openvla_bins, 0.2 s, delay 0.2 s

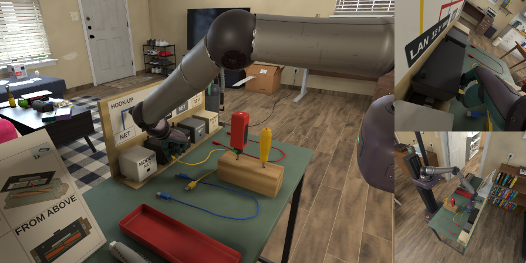R -90 85 898, -8 85 52, 68 -34 65, 7, tips 11 37 123, 24 58 126, 6 60 126, -11 43 56, -22 42 51. Base. Camera 1261, -2 -90 -43

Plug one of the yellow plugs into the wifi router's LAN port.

132 129 127 128 128 128 0 123 109 136 130 139 132 128 139 133 128 128 128 128 128 128 128 128 128
